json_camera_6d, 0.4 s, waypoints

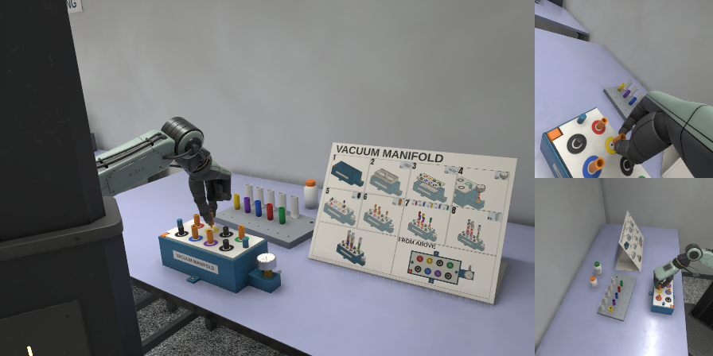R -140 87 1115, 6 93 36, 30 -36 88, 1, tips 19 42 148, 22 70 150, 8 54 76, -14 51 68. Base. Camera 545, -6 -95 -31
{"arm": {"position": [-0.140, 0.087, 1.115], "rotation": [-0.952, -0.051, 0.302, 0.300, -0.362, 0.883], "gripper": 0.001, "thumb": [0.019, 0.042, 0.148], "index": [0.022, 0.070, 0.150], "middle": [0.008, 0.054, 0.076], "ring": [-0.014, 0.051, 0.068]}, "base": [0.000, 0.000, 0.000]}

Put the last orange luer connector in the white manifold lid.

{"arm": {"position": [-0.140, 0.096, 1.117], "rotation": [-0.952, -0.057, 0.300, 0.301, -0.350, 0.887], "gripper": 0.000, "thumb": [0.021, 0.058, 0.143], "index": [0.024, 0.055, 0.145], "middle": [0.008, 0.054, 0.076], "ring": [-0.014, 0.051, 0.068]}, "base": [0.000, 0.000, 0.000]}
